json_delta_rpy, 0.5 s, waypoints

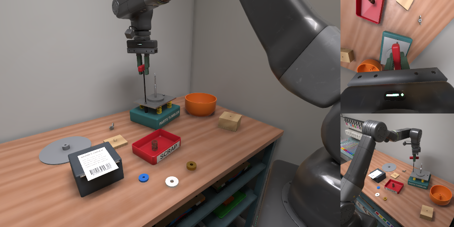R 693 -218 246, 0 0 -100, 94 33 0, 16. Base. Camera 183 348 402, 50 -76 -42, -83 -56 0

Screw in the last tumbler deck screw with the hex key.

{"arm": {"position": {"x": -0.1, "y": 0.0, "z": -1.1}, "rotation": {"roll": 0.0, "pitch": -0.1, "yaw": -61.8}, "grip": 0.00}, "base": {"forward": 0.0, "left": 0.1, "turn_left": 0.0}}
